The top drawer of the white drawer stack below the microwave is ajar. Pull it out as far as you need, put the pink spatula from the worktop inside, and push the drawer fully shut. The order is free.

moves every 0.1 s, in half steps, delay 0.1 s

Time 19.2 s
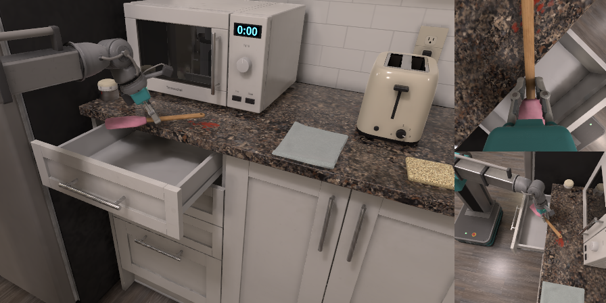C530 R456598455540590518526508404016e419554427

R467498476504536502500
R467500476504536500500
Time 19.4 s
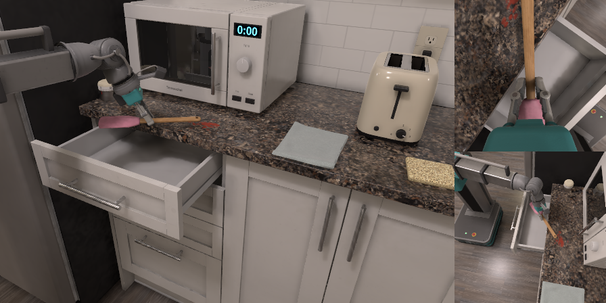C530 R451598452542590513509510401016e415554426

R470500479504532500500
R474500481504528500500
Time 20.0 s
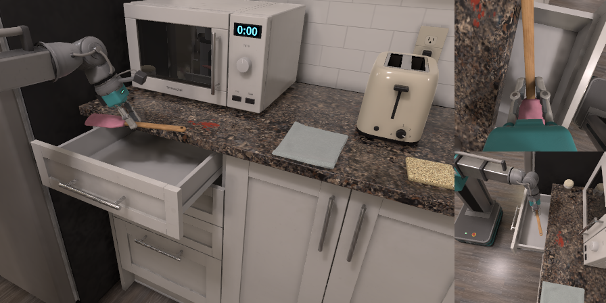C530 R445597447545589505484513402016e408554425

R500500500500500500500
R500500500
hold
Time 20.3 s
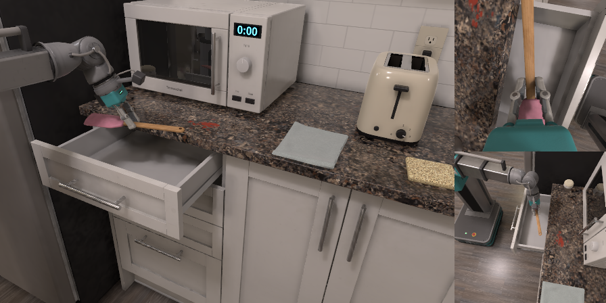C530 R445597447545589505484513402016e408554425

R500506500e500508500
R500518500e500520500
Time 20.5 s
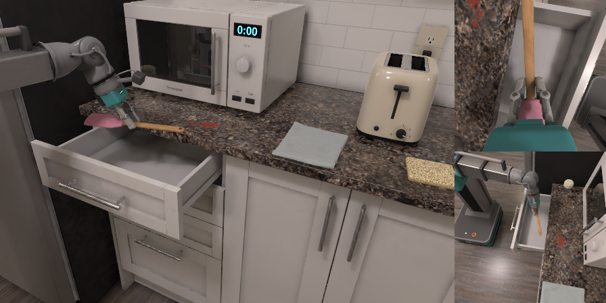C530 R445598447545589505484513402016e408554425

R500532500e500532500
R500542500e500540500
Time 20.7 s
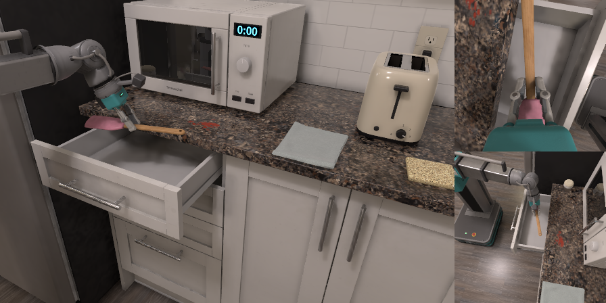C530 R445601447545589505484513402016e408558425

R500552500e504544502
R500556500e506544501
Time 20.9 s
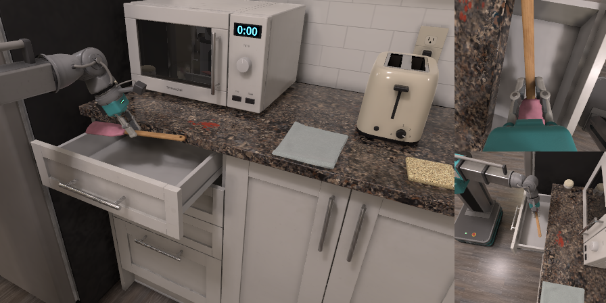C530 R445608447544590505484513402016e408563425

R500556500e504544500
R500554500e502544501
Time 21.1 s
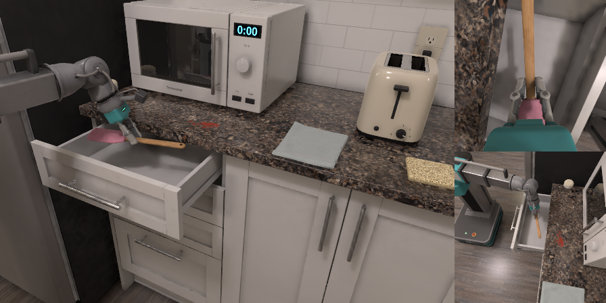C530 R445613447544590505484513402016e409568425

R500554500e500544500
R500552500e500544500
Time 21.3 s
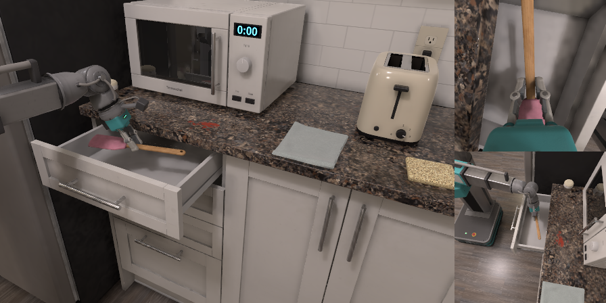C530 R445616447544590505484513402016e409573425

R498554499e500544500
R498556499e500544500
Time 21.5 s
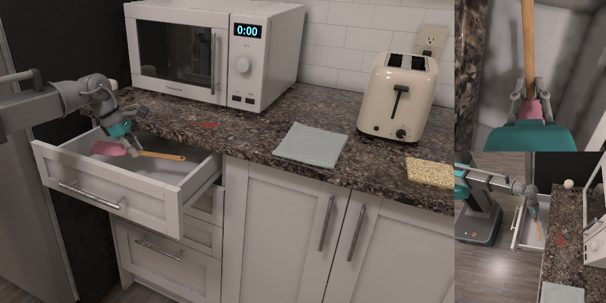C530 R445621447544590505484513402016e409578425

R500554500e502544501
R500554500e502544501
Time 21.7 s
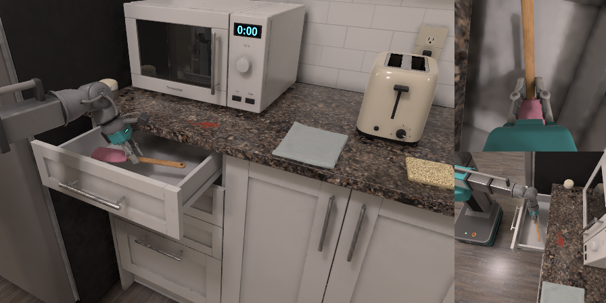C530 R445628447544590505484513402016e409583425

R500552500e500544500
R500552500e500544500
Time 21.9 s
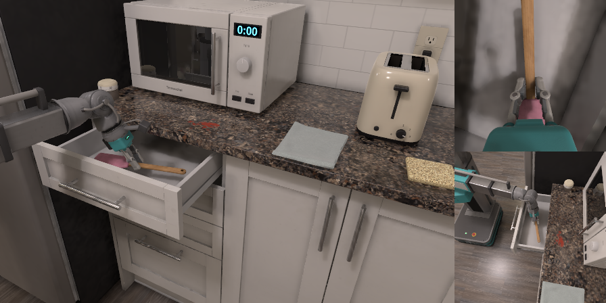C530 R445633447544590505484513402016e409588425

R500546500e498544499
R500536500e496538498
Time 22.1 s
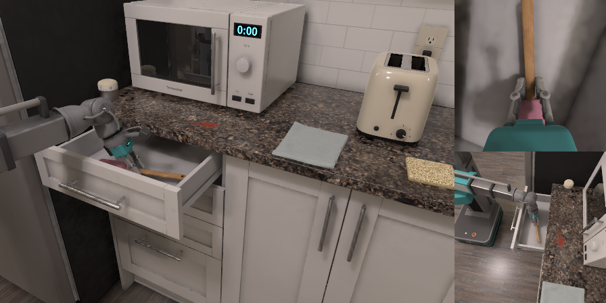C530 R445636447544589505484513402016e409593425

R500518500e498522499
hold
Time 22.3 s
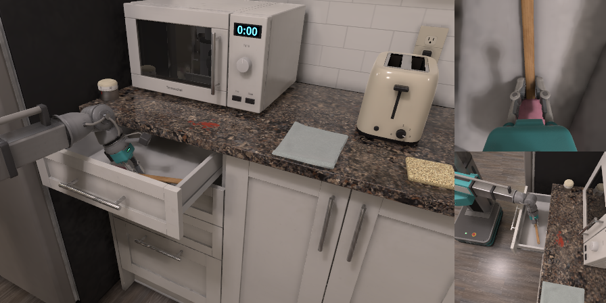C530 R445639447545589505484513402016e408595425

hold
hold
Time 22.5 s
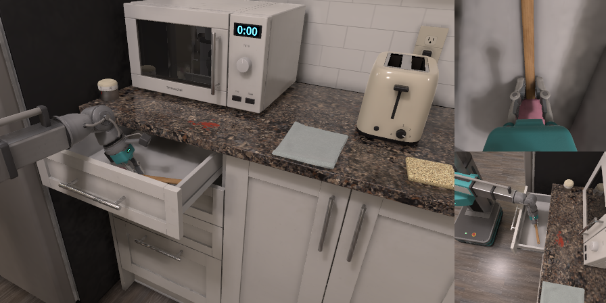C530 R445639447545589505484514402016e408595425

hold
R500500500500500500517
hold
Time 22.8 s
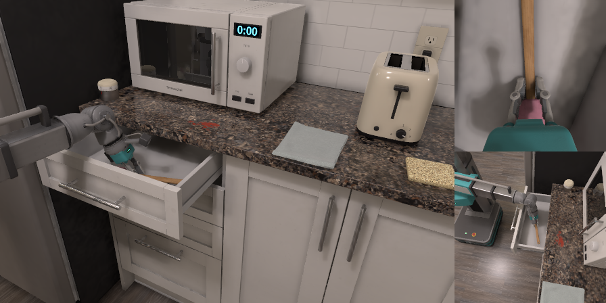C530 R445639447545589505484514402016e408595425

hold
hold
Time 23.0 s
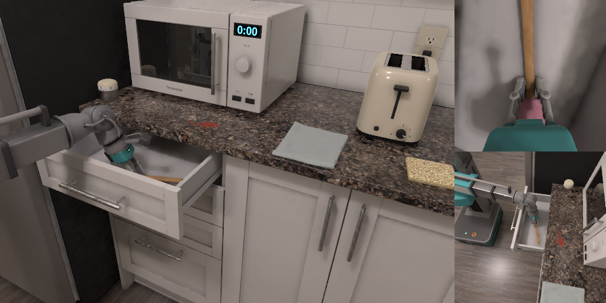C530 R445639447545589505484513402022e408595425

hold
hold
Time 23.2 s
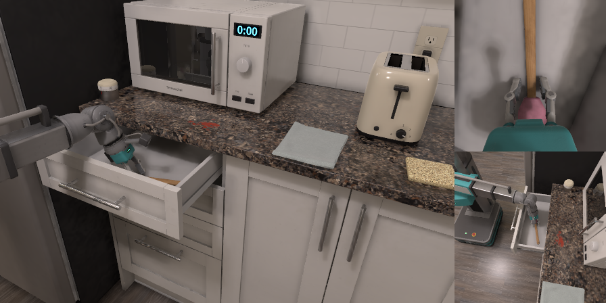C530 R445639447545589505484513402033e408595425

hold
hold
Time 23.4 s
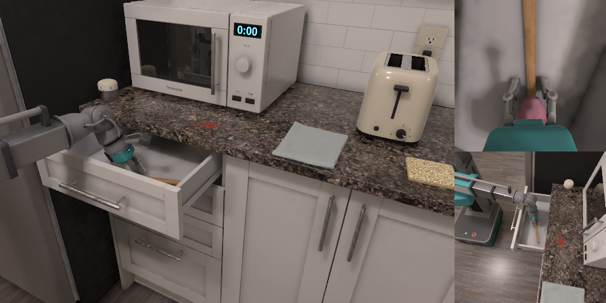C530 R445639447545589505484513402033e408595425

hold
hold
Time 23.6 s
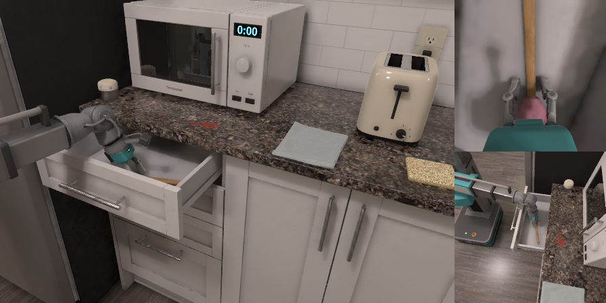C530 R445639447545589505484513402033e408595425

R501494498
R501482498e500482500
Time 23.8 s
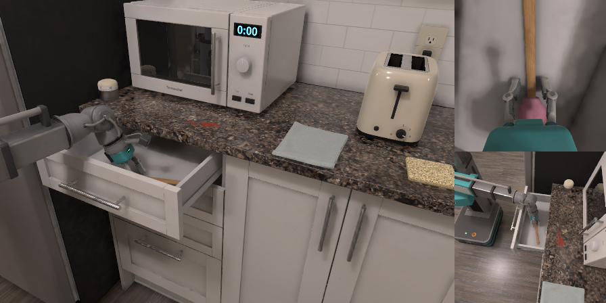C530 R445638447545589505484513402033e408595425

R500466500e498468499
R500452500e496458500
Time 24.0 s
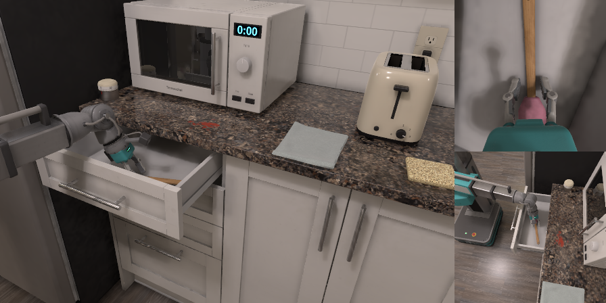C530 R445635447545589505484513402033e408591425

R500442500e494456499
R500442500e494456499
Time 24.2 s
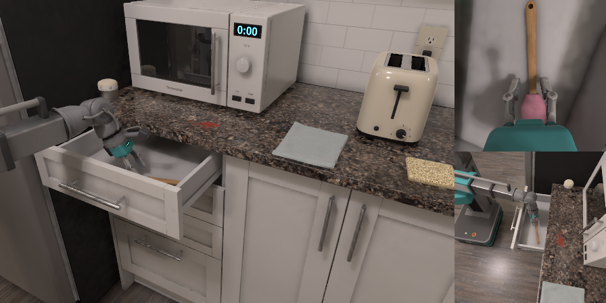C530 R445630447546589505484514402033e408586424

R500444500e498456499
R500446500e498456499
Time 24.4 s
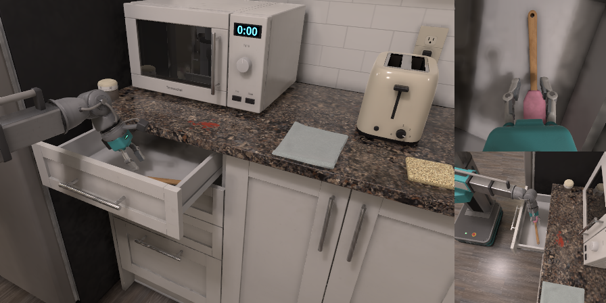C530 R445624447547588505484514402033e408581424

R500446500e498456499
R500444500e498456499
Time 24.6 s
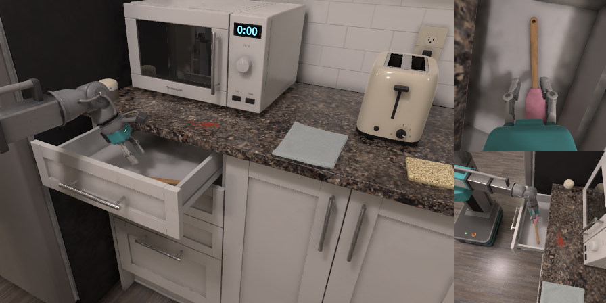C530 R445619447547588505484514402033e408576424

R500446500e498456499
R500446500e498456499
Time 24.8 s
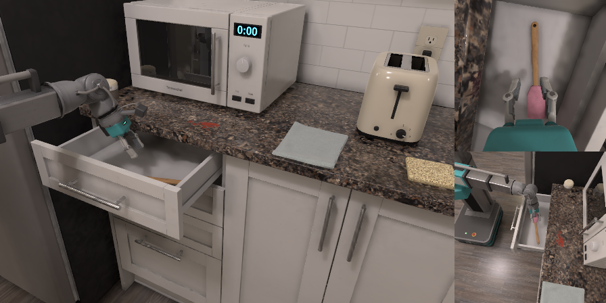C530 R445616447547588505484514402033e408571424

R500452500e502456501
R500464500e504462500
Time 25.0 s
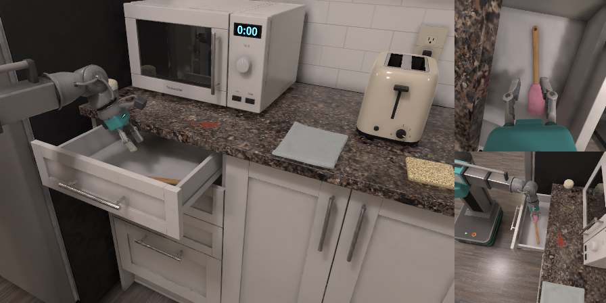C530 R445611447546588505484514402033e408566424

hold
hold
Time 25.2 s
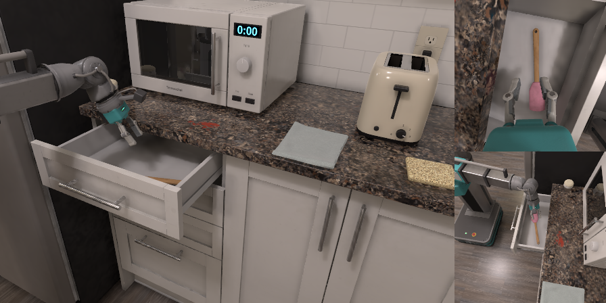C530 R445607447545589505484514402033e408564425

hold
hold
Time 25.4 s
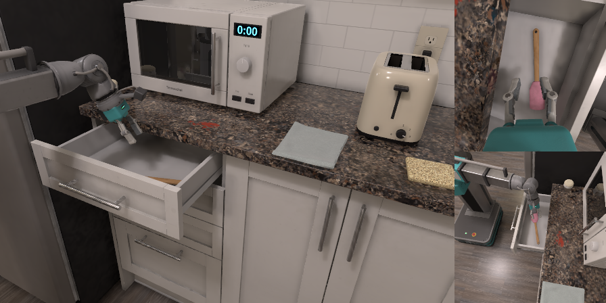C530 R445608447545589505484513402033e408564425

hold
R487502481505504504468
R472504460509508509500
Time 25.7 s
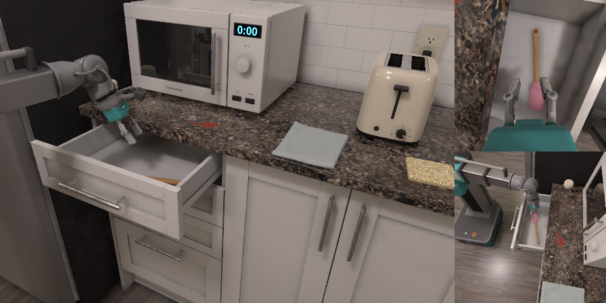C530 R444608446544590506483514403032e408564423

R460504439515510511500
R454506429517512515500
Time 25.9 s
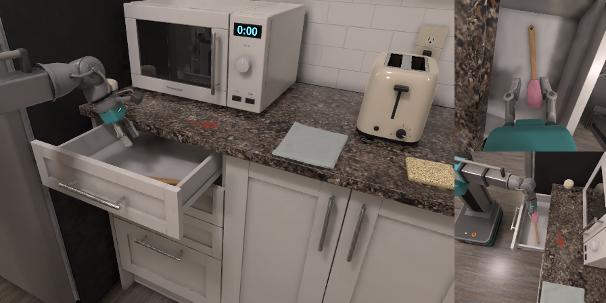C530 R441608442542591507480517404026e405564416

R448506422519512516500
R447504424519512516500
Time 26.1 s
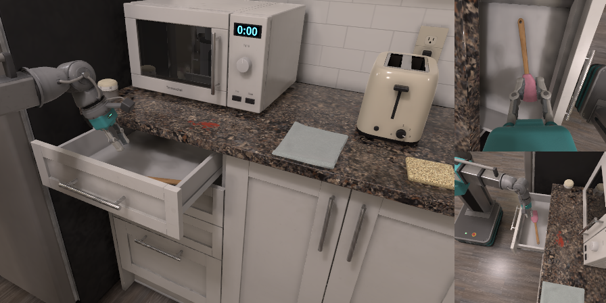C530 R436609434537592512474523406009e402564405

R449502425518512513500
R451500426518512513500
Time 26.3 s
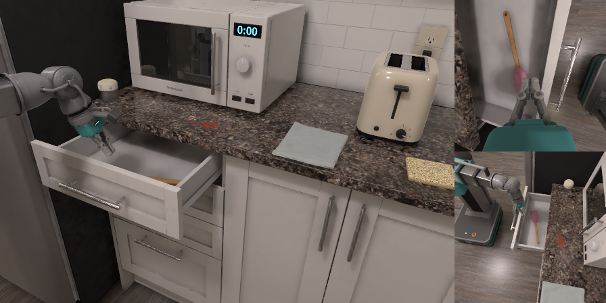C530 R429609423532593518467529410000e398564395

R453498431517510510500
R459496441515508509500
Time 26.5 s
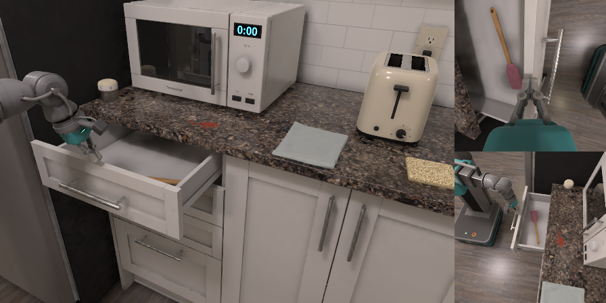C530 R424609415529593523463533413000e393564385

R467496453512506508500
R477498465509504504500
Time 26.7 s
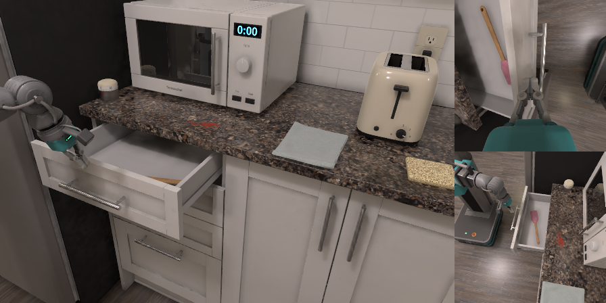C530 R420609411527593527460536416000e390564378

R489500481505502503500
hold
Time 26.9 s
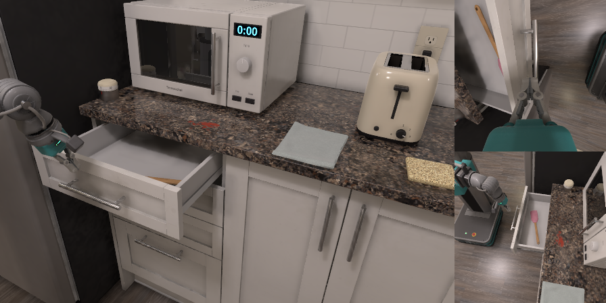C530 R418609408526592529458538417000e389564375

hold
hold
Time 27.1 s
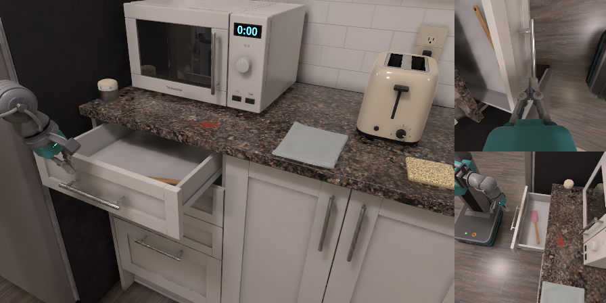C530 R418609408526592529458538417000e389564375

hold
R500508500e499508502
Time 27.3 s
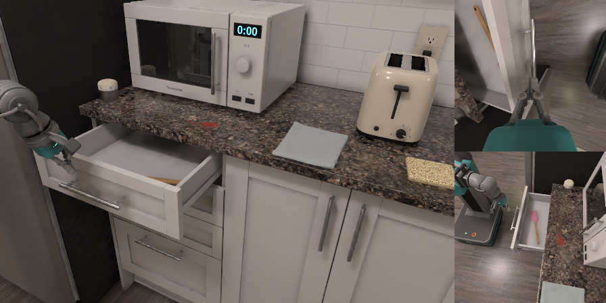C530 R418609408526592529458538417000e389564375

R500520500e500522500
R500536500e499534502
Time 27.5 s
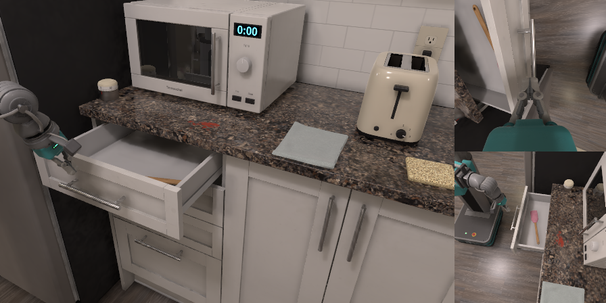C530 R418611408526592529458538417000e389566375

R500548500e501542503
R500558500e505546504
